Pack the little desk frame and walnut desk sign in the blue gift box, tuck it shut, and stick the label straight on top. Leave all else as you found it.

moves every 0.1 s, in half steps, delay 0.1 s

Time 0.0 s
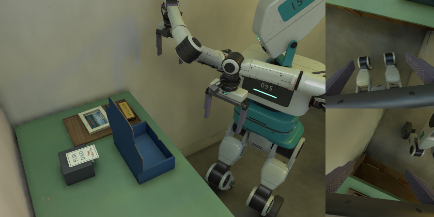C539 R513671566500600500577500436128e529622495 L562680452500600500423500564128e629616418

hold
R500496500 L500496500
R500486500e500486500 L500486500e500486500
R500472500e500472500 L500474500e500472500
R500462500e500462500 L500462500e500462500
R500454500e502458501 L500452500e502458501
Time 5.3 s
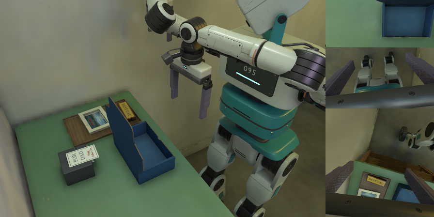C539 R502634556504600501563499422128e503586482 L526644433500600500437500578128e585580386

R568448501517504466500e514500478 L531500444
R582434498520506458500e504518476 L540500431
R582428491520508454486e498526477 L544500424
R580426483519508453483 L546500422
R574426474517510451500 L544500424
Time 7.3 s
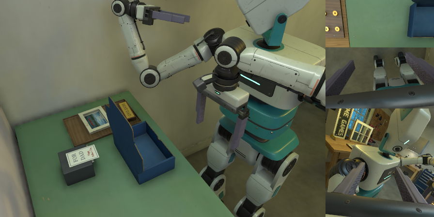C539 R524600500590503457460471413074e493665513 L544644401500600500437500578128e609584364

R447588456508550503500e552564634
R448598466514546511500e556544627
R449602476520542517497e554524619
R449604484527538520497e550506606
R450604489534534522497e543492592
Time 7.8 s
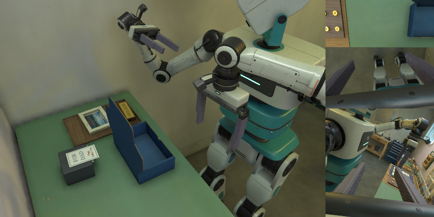C539 R509627491563521425429476434074e507676546 L544644401500600500437500578128e609584364

R448604495537528524497e538480584
R445604500541522522500e532464583
R445604505542520520500e528450582
R441604510543518518500e522440576
R440602516543516518500e514430566
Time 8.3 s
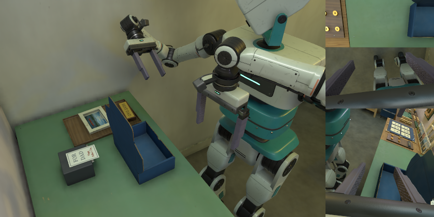C539 R494656492539560430420484442071e516665569 L544644401500600500437500578128e609584364

R440600523544516517500e509422556
R439596527542516516500e501430539
R439594535542514516500e492446519
R438592541542514516500
R438588548544514517500
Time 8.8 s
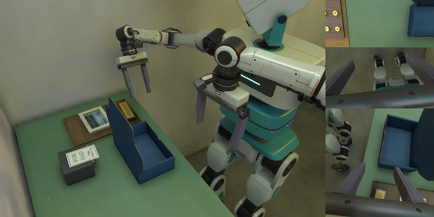C539 R477683500521588457414495449071e515647578 L544644401500600500437500578128e609584364

R438584555543512518500
R440576559543512518500
R445566560541512517500
R455552554535508516500
R466536542526506512500
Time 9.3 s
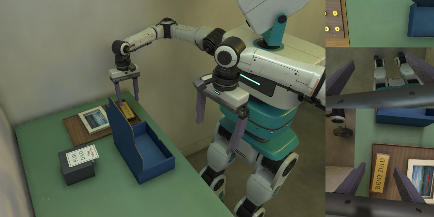C539 R462703516504600493410500457071e509632577 L544644401500600500437500578128e609584364

R479520525515504507500
R492506509
hold
hold
hold
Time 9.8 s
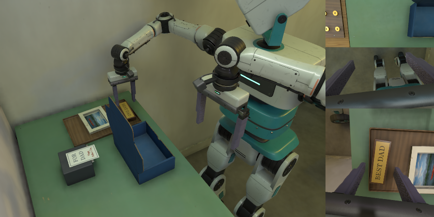C539 R459706519500600500409500458071e507628575 L544644401500600500437500578128e609584364

hold
R500500500
Re504516500
Re504536500
Re507552500
Re508560495
R502502501502500501500e508568491
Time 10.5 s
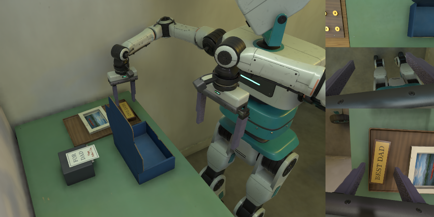C539 R459706519500600499409500458071e509639575 L544644401500600500437500578128e609584364

Re509570487
Re508568481
Re507560478
hold
hold
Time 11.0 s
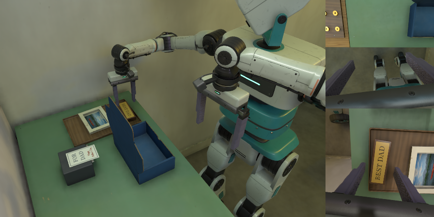C539 R459706519500600500409500458071e511654571 L544644401500600500437500578128e609584364

R500504500
R500522500500498500500
R499542502e503494507
R499548502e503494507
R500542500
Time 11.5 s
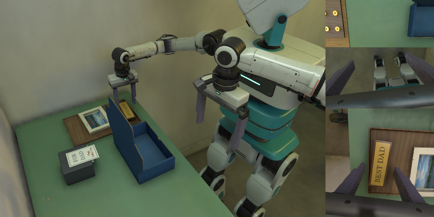C539 R459712519500600500410500457071e511654572 L544644401500600500437500578128e609584364

R501538498500498500500
R500532500
R500518500
R500506500
hold
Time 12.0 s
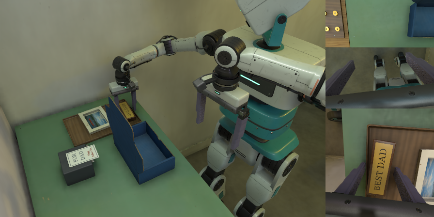C539 R459720519500600500410500457071e512656572 L544644401500600500437500578128e609584364

R500500500500500500468
R500500500
hold
hold
hold
hold
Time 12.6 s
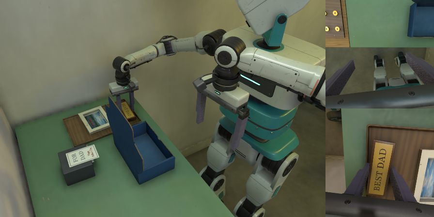C539 R459720519500600500410500457049e512656572 L544644401500600500437500578128e609584364

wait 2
R500476500
R495452497
R475440486
R462440471
R467444445500498500500e451486454
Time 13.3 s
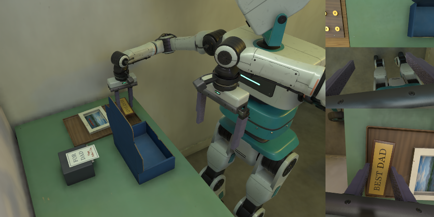C539 R455710517500600501410500457049e506652568 L544644401500600500437500578128e609584364

R483452423499496502500e452486450
R513464411499496502500e462486459
R541476407497496501500e469488463
R554484409e473490464
R560490408498496499500e473498457
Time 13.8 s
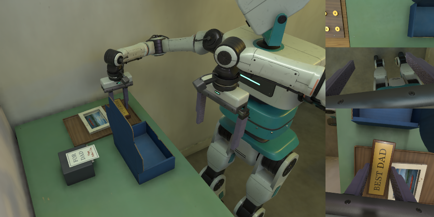C539 R458700495500600501411500454049e496649556 L544644401500600500437500578128e609584364

R560494408e472498448
R557496408498496499500e471498441
R554498406e472494437
R554502406498498499500e474494430
R553504408500496500500e477496425
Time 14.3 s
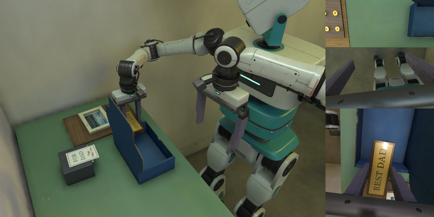C539 R474699469500600501413500451049e488648538 L544644401500600500437500578128e609584364

R549504413e481494426
R537504431e488494437
R526502452498498499500e495500456
R514500475e499502480
hold
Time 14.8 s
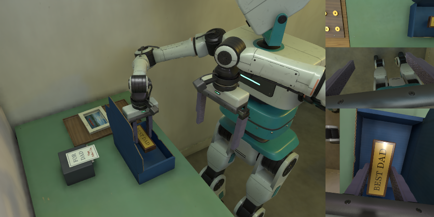C539 R485700451500600501414501449049e485648523 L544644401500600500437500578128e609584364

R500500500
hold
R500504500
R498522499
R496544500
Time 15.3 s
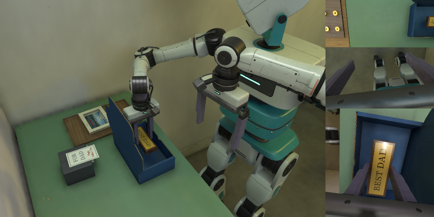C539 R485701450500600500414500449049e485649524 L544644401500600500437500578128e609584364

R494562498
R495568497
R497556498
R497538498
R498526499
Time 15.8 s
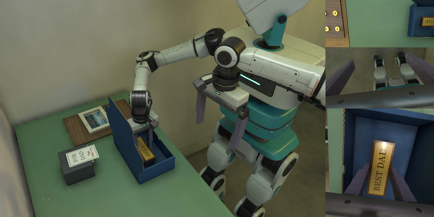C539 R483717450501600501414501449049e487654524 L544644401500600500437500578128e609584364

R500522500500500500517
R500512500
hold
hold
hold
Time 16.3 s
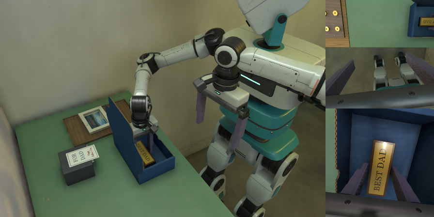C539 R483721450500600501414501449066e488655524 L544644401500600500437500578128e609584364

hold
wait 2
R503478502
R507452504
R507424507
R502414516500500500507
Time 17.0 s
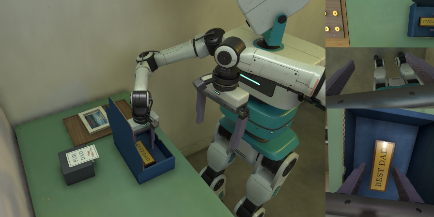C539 R484711451500600500414500449066e487652525 L544644401500600500437500578128e609584364

R481436545
R461466575500500500514
R452486588
R449494591501498498520
R445496588
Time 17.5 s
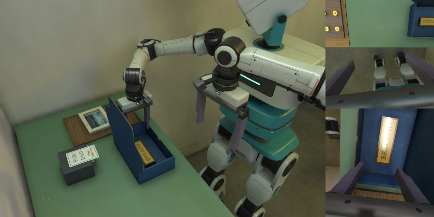C539 R474701470500600500414500449087e488644543 L544644401500600500437500578128e609584364

R445498588500500500507
R445502588
R444504587502498501507
R444508587
R442510586500498500508
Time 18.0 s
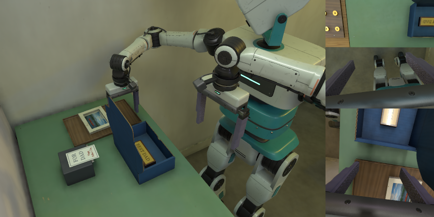C539 R459701494500600500415500448101e495637560 L544644401500600500437500578128e609584364

R438510584
R434512576502500501509
R422516554
R411520528502498501507
R409520493
